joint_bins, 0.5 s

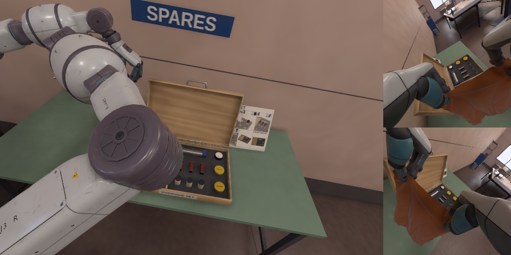R joints 149 29 -100 107 96 -104 122, 650 -48 467, -9 11 -99, 64 -76 -14, 0, tips 21 51 154, 30 64 155, 8 60 154. L joints 136 29 -90 75 112 -73 -13, 820 31 487, -6 8 -100, -50 86 9, 0, tips 18 -51 153, 31 -61 154, 4 -60 154. Torso joints 456. Base. Camera 296 -562 928, 67 31 -67, 52 -84 13

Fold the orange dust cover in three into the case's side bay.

128 146 121 123 117 132 105 1 128 128 128 128 128 128 128 128 128 127 100 126 96 129 129 124 0 128 128 128 128 128 128 128 128 128 127 128 128 128
